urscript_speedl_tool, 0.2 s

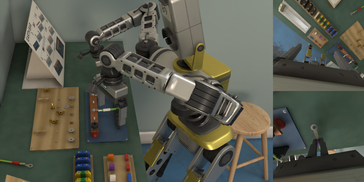R -102 1112 1674, 26 96 5, -19 0 98, 11. L -45 841 1056, 0 100 0, -59 0 81, 110. Base. Camera 1152, 2 58 81, 100 -4 0

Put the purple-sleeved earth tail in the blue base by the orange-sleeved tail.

speedl(in_tool([-0.013, -0.154, -0.139, 0.01, 0.01, 0.06]), a=5) # right
rq_move(237) # right
speedl(in_tool([0.000, 0.000, 0.000, 0.00, 0.00, 0.00]), a=5) # left
rq_move(0) # left
set_base([0.000, 0.000, 0.00])
